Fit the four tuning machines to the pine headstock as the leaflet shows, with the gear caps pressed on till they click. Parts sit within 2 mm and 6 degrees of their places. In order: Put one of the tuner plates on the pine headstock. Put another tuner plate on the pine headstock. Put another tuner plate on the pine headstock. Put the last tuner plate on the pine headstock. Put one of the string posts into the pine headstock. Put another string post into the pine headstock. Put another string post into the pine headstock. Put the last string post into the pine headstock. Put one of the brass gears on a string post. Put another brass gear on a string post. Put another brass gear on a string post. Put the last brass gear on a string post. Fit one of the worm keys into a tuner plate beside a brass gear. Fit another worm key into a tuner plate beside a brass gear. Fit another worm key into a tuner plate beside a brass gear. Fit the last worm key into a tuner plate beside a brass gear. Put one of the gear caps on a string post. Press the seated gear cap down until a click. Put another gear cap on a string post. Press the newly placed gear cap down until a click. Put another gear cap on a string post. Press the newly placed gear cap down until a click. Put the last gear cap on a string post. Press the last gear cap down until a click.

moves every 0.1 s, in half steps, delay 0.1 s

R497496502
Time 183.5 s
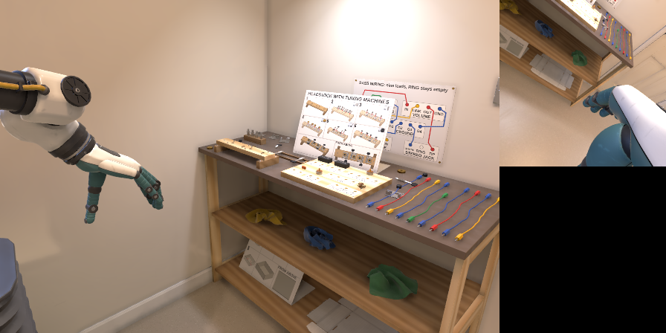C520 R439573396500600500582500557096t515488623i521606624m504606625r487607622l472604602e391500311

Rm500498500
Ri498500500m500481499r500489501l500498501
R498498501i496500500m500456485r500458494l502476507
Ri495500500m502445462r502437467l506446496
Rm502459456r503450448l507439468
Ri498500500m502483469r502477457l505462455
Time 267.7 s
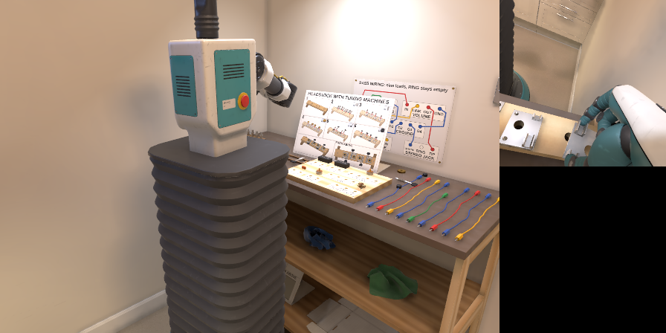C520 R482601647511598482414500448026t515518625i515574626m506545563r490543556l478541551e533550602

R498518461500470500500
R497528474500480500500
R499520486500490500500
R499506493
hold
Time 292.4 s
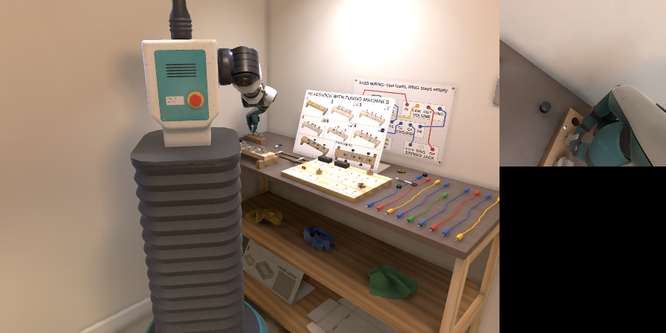C520 R503612696500600500435500576000t515537624i516555626m507544570r490541563l479539556e503551603

Rm500500497r500500497l500500498
Rm500500497r500500497l500500498
hold
Rm500500497r500501497l500501498
R498480494
R498452494m500500497
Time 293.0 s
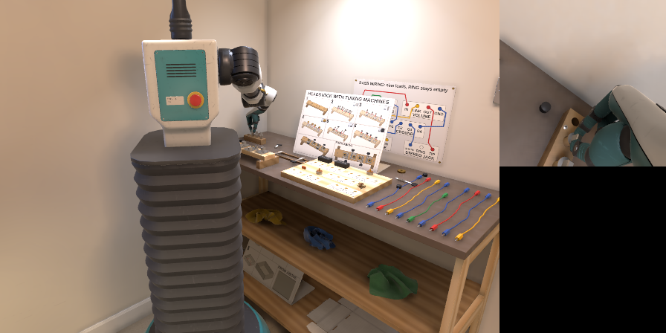C520 R503612696500600500435500576000t515536624i516554626m507544565r490541558l479540553e503552603

R496430488m500501498r499501498l500501499
R496424475
R492432461
R491450443
R486468424
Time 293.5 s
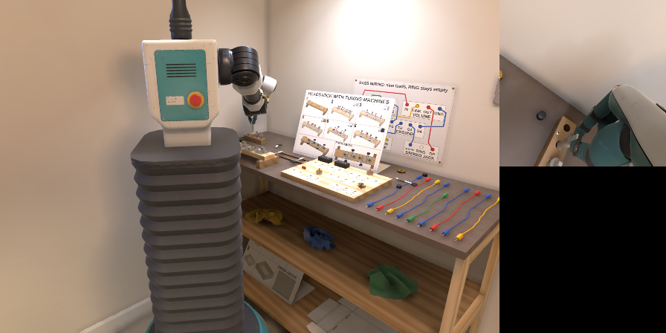C520 R502596691500600501435499576000t515536624i516554626m507545563r490542556l478541551e505563597

R484484408
R479488399
R479492389
R478494385
R480492384
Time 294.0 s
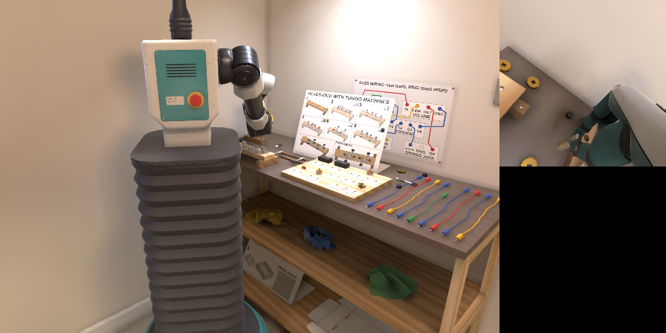C520 R499593667500600501435499576000t515536624i516554626m507545563r490542556l478541551e510582578

R478492385
R478494385
R478500385
R480508396
R485522426
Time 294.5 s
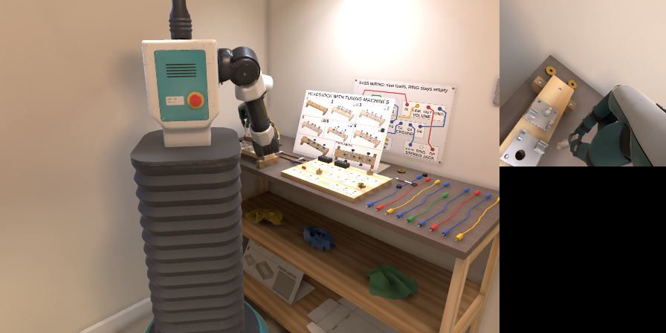C520 R494592638500600501435499576000t515536624i516554626m507545563r490542556l478541551e515593557

R491530459
R495522484
hold
hold
hold
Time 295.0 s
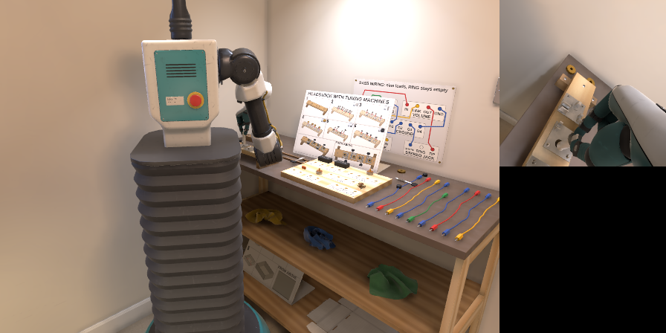C520 R493597630500600500435500576000t515536624i516554626m507545563r490542556l478541551e515595550

R497496500500502500500t503512496r500501500l500501500
R497498500
R494504502502508503500
R494510505502510506500
R495512504
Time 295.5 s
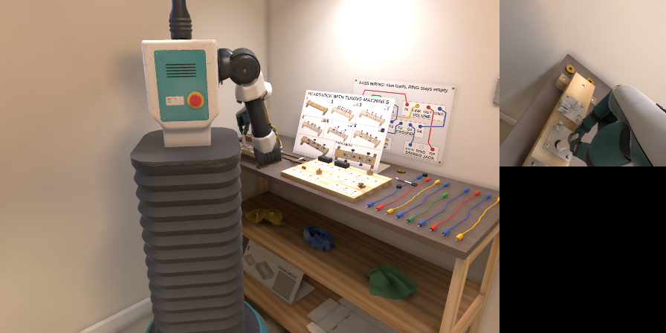C520 R492598631498600501438498578000t515537624i516554626m507545563r490543556l478542551e514596549

R497510500
R497510500
R497508500
hold
R499498498502502499500
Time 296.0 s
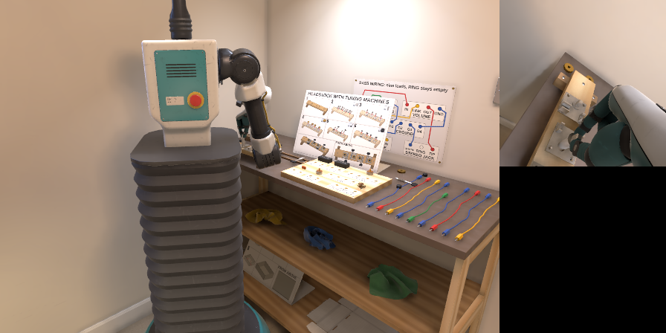C520 R492601631497600501439497579000t515537624i516554626m507545563r490543556l478542551e513596547

hold
R497498500
hold
R497506500
R497518500
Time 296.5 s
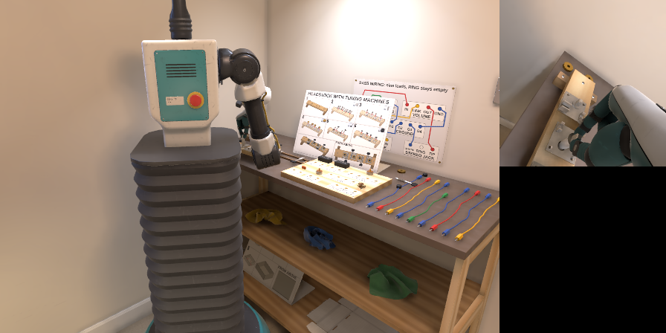C520 R492601631498600502439497580000t515537624i516554626m507545563r490543556l478542551e513597547

R498528497
R498528497
R497524500
R497520500
R497512500
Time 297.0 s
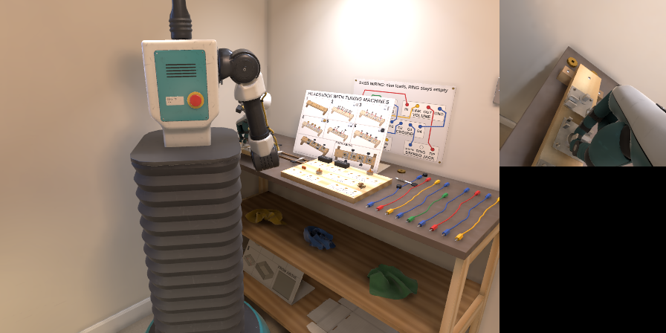C520 R492608631497600502439497580000t516537624i516554626m507545563r490543556l478542551e511598543

R499504498t501510497i502489496
Rt501505499i501495499
R497498500t500499500i500501500
Rt500497500i499502500
Rt500496500i499504500
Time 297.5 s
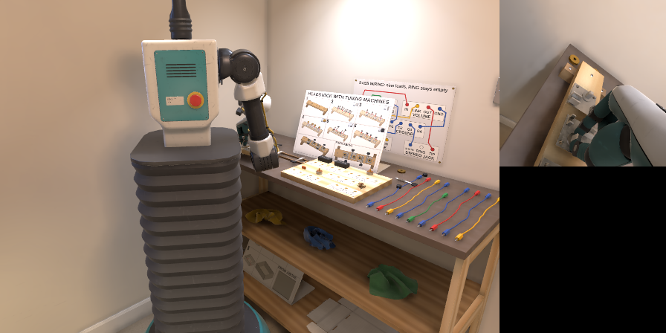C520 R492610631497600502439497580000t515535624i516556626m507545563r490543556l478542551e511598542

Rt500494500i499509499m500500502r500498502l500499501
Rt500496500i499507499m500499506r500499504l501498505
Rt500499500m500499504r500499503l500499503
Ri500501500m499499506r500499506l501499505
Rm499501504l501499504
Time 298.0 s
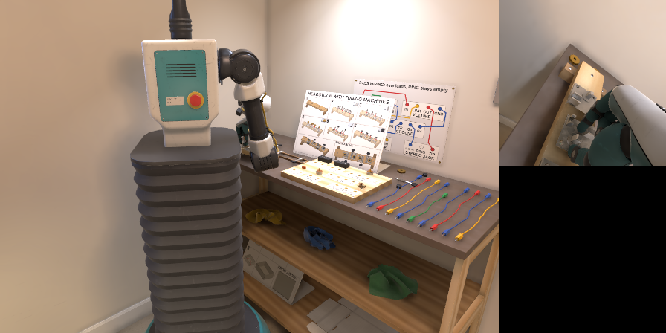C520 R492610631498600502439497580009t515530624i515564625m507544568r490541560l478540555e511598542

Ri500499500r500499505
Rm500500502r500500502l500500502
Rm500500502r500500502l500500501
hold
Rm500500502
hold
R498500501m500499501
hold
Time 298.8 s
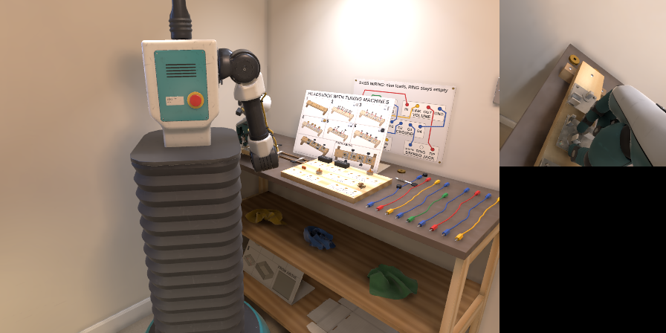C520 R492610631497600502439497580008t515531624i515563625m506544574r490540566l479539559e511598542

hold
hold
R498468504t500499500i500501500
R501442512
R510438545500498500500
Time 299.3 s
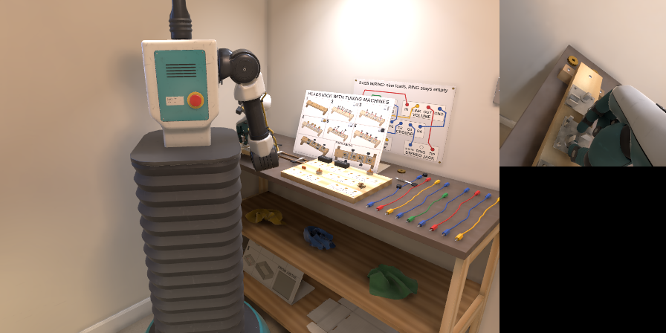C520 R492605633497600502439497579008t515530624i515563625m506544574r490540566l479539559e512597546

R521456578499498498500
R526476601499498498500
R528488607499498498500
R530496609499498498500
R528496610500498497500
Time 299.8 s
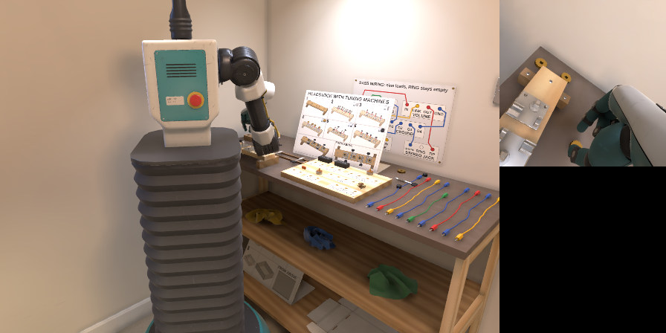C520 R499599657498600500438499578009t515530624i515563625m506544574r490540566l479539559e513587569

R527498609
R527498609502498499500
R528502600500496497500
R525506590
R518514572
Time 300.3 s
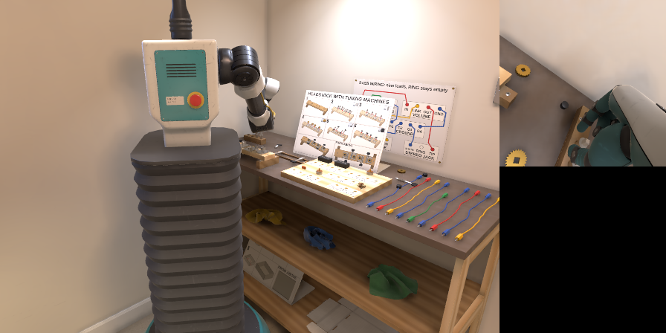C520 R506600683499600499436500577009t515530624i515563625m506544574r490540566l479539559e509569591

R513528549503500498500
R505530526
hold
hold
hold
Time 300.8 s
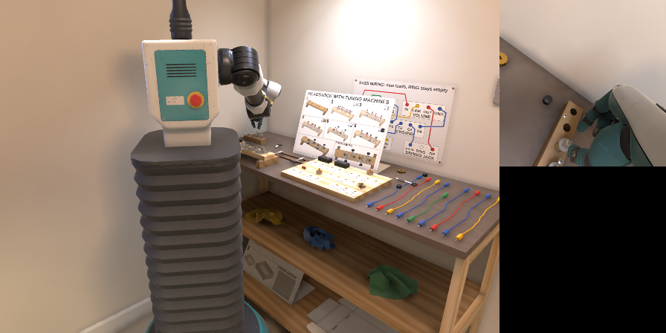C520 R508605691500600500436500577009t515530624i515563625m506544574r490540566l479539559e508562597

R498498497
hold
hold
R499498496
hold
R499496496
